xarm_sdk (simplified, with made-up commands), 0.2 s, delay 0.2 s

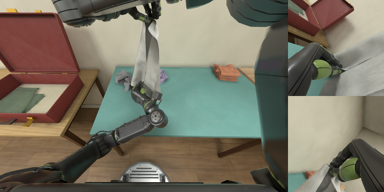R 510 -19 1312, 51 -60 -62, 41 -46 79, 0, tips 13 35 125, 20 48 125, 5 50 127, -12 47 121, -28 49 109. L 502 15 1021, 99 -15 -8, -15 -99 -2, 0, tips 16 -44 125, 22 -54 127, 4 -48 126, -13 -47 121, -27 -49 109. Base. Head 0 48. Camera 101 0 1368, 67 0 -74, 0 -100 0
right.set_servo_cartesian([509.5, -19.1, 1312.2, 128.2, 0.4, 40.9])
right.set_gripper_position(0)
right.move_thumb(13.2, 34.5, 124.8)
right.move_index(20.0, 48.0, 124.8)
right.move_middle(4.6, 49.7, 126.9)
right.move_ring(-12.4, 46.8, 121.5)
right.move_little(-27.6, 48.7, 109.3)
left.set_servo_cartesian([502.4, 14.9, 1021.4, -163.6, -85.2, -25.3])
left.set_gripper_position(0)
left.move_thumb(16.1, -44.1, 125.4)
left.move_index(22.2, -53.9, 126.7)
left.move_middle(4.2, -47.9, 126.1)
left.move_ring(-12.8, -47.1, 121.2)
left.move_little(-27.3, -49.3, 109.5)
base.move(0.0, 0.0, 0.0)
head.move(0.1, 47.9)

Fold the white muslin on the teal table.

right.set_servo_cartesian([510.1, -19.4, 1312.6, 129.2, 0.1, 47.7])
right.move_thumb(16.5, 55.7, 117.2)
right.move_index(19.5, 37.2, 120.3)
right.move_middle(4.9, 41.3, 122.4)
right.move_ring(-12.3, 46.8, 121.1)
right.move_little(-27.7, 48.7, 109.3)
left.set_servo_cartesian([499.0, 26.6, 1025.6, -49.8, -80.1, -146.1])
left.move_thumb(17.3, -66.1, 117.1)
left.move_index(20.3, -41.1, 121.9)
left.move_middle(4.7, -42.1, 123.1)
left.move_ring(-12.8, -47.0, 121.2)
left.move_little(-27.2, -49.3, 109.5)
head.move(0.3, 47.9)
